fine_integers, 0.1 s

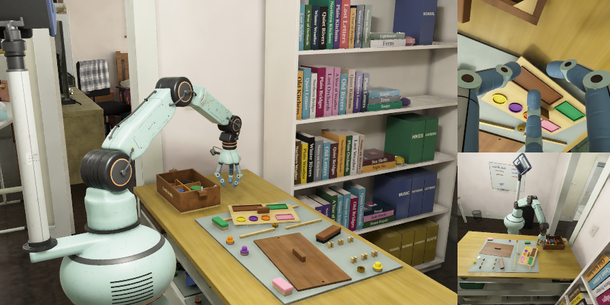R 302 -550 924, 3 -1 -100, -8 -100 0, 34, tips 0 -25 146, 22 12 147, -22 13 146. Base. Camera -1361 248 1586, 87 -41 -28, -43 -90 -1
30207,-55042,92437,31334,-1307,424,3447,0,-2507,14640,2228,1247,14685,-2154,1290,14623,0,0,0

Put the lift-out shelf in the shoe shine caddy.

28734,-56077,92446,31293,1208,525,3476,0,-2556,14639,2222,1233,14690,-2160,1304,14618,3,0,0
